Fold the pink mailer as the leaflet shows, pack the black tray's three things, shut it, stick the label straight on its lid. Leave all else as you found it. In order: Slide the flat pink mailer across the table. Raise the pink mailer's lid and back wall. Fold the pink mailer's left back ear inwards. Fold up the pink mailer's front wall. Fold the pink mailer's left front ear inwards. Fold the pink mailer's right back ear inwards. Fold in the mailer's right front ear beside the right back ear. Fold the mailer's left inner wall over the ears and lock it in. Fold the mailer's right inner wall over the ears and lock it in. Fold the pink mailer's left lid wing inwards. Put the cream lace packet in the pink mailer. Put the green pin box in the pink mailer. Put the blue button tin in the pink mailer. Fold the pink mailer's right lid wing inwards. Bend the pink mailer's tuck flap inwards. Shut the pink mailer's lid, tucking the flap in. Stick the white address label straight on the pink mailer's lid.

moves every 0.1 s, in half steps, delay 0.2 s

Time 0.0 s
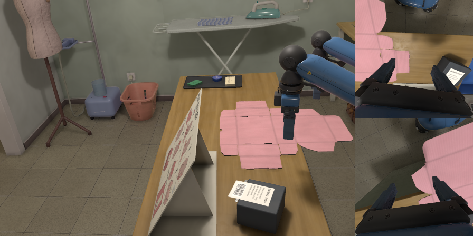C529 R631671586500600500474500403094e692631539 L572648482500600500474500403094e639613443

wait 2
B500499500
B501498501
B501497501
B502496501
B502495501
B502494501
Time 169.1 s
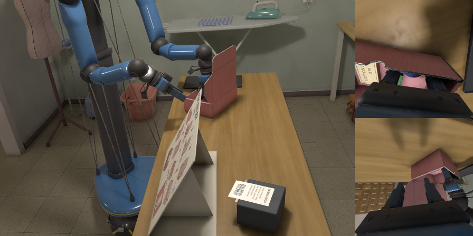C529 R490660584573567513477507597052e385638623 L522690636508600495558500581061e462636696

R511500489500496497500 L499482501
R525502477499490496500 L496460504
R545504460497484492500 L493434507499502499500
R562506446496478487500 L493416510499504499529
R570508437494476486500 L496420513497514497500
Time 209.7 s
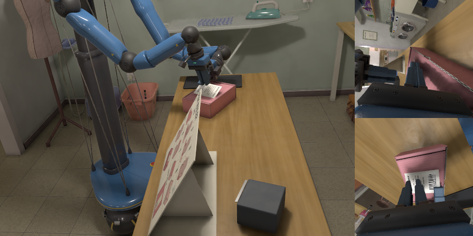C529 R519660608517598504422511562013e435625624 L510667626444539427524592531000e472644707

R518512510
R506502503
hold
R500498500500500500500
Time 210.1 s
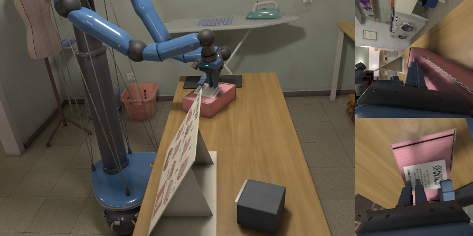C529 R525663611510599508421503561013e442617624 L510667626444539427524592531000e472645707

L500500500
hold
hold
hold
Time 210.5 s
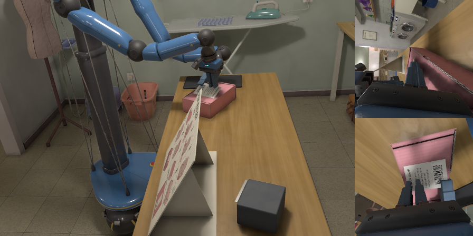C529 R525663611510599508421503561013e442617624 L510667626444539427524592531000e472645707

R499500499
R500498497
R499498499
hold
hold
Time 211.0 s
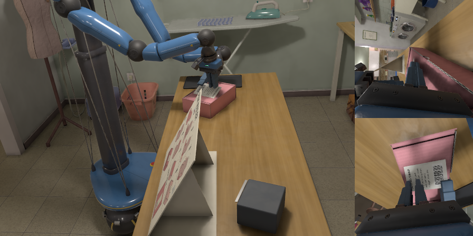C529 R525663611510599508421503561013e442617624 L510667626444539427524592531000e472645707

hold
R500502500 L499498499501500499522
R500504500
R500508500 L499500501
R500512500 L500502503501500499500
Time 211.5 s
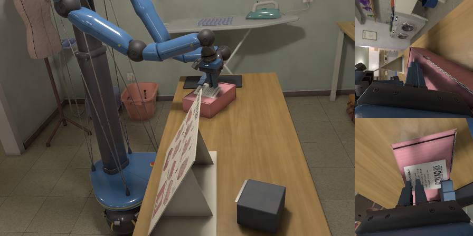C529 R525664611510599508421503561013e442617624 L510667626444540427524592531000e472645707

R500514500
R497514500 L499500501503500497500
R497518500
R497522500
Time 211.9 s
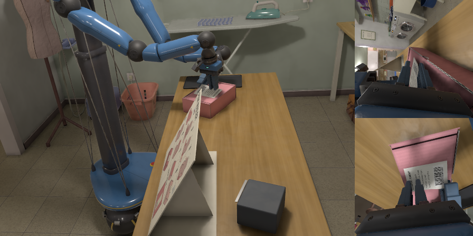C529 R525666611510599508421503561013e442618624 L510667626444541428525591532022e472645707

R496528501
R496534501 L499500501
R497528503 L496500504503500500500
R499524501 L493500507
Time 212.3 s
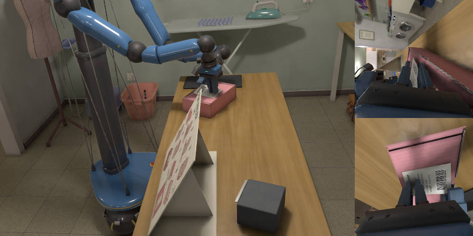C529 R524672611510599508421503561013e441619624 L510667626445542428526591533022e472645707

L490500513503500500500
L490500516503500497500
R499516501 L487498518507500496500
R497506503 L483494523508500494500
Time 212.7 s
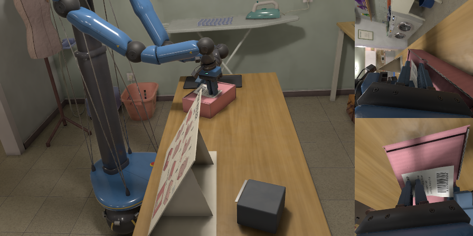C529 R524672611510599507421504561013e441619624 L507667628445544429527590535022e469646709

R492492514 L476486536508500486500
R483482526 L471474547508500477538
R476484533 L467464560505498469500
R473498536 L468462567501496465500
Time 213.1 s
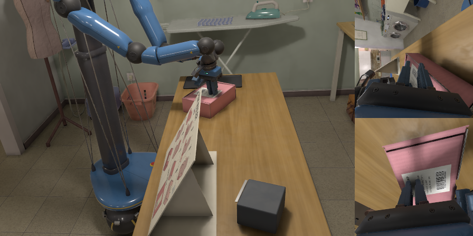C529 R523672612509599508421503561013e439622626 L503665635450553431534585540022e461650713

R480514526 L475468557498498470500
R492524509 L486480537498500479500
R497524500 L496492516499500490500
R499518499
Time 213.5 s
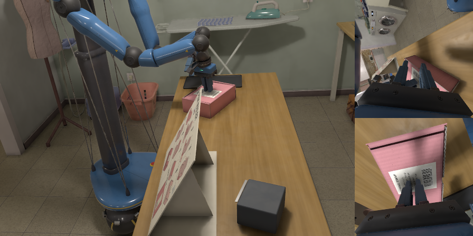C529 R518672619510599507421503561013e435627629 L496657648465564431552574542046e451653720

R500512500
R499504501
R490490507
R480480517
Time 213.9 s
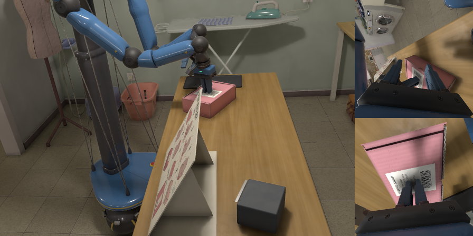C529 R518673619510599507421503561013e435627629 L496657649467564431554573542060e450653720

R470484524
R468500524
R478516517
R490524507
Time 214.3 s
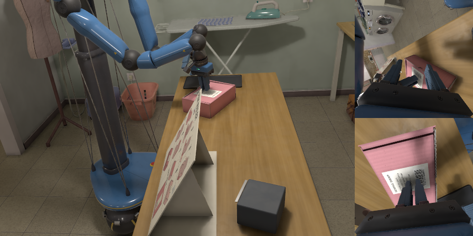C529 R513670622510599508421503561013e430632631 L496657649467564431554573542060e450653720

R497522500
R500516500
R500510500
R499500499 L501500499
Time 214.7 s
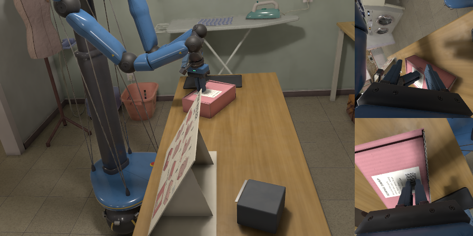C529 R511673624510599507421504561013e429633632 L496657649467564431554573542060e450653720

R493484490500500497500
R486464480500502492540
R470454468498502484540
R456452456497502480540
